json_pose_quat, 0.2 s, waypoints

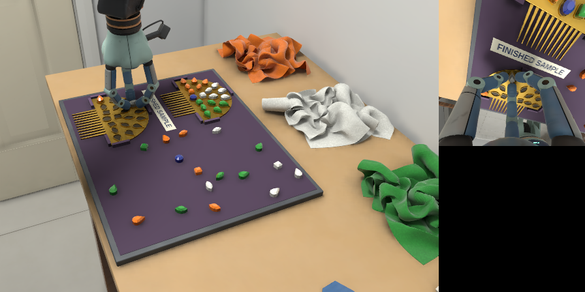R 465 353 833, 0 0 -100, -15 -99 0, 14, tips 0 -15 147, 13 8 146, -12 7 146. Base. Camera 278 -388 1335, 36 69 -63, 90 -43 3
{"arm": {"position": [0.465, 0.353, 0.833], "rotation": [0.000, 0.997, -0.073, 0.000], "gripper": 0.014, "thumb": [0.000, -0.015, 0.147], "index": [0.013, 0.008, 0.146], "middle": [-0.012, 0.007, 0.146]}, "base": [0.000, 0.000, 0.000]}

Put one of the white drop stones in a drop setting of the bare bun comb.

{"arm": {"position": [0.465, 0.353, 0.839], "thumb": [0.000, -0.013, 0.147], "index": [0.011, 0.007, 0.146], "middle": [-0.013, 0.007, 0.147]}, "base": [0.001, 0.001, 0.000]}
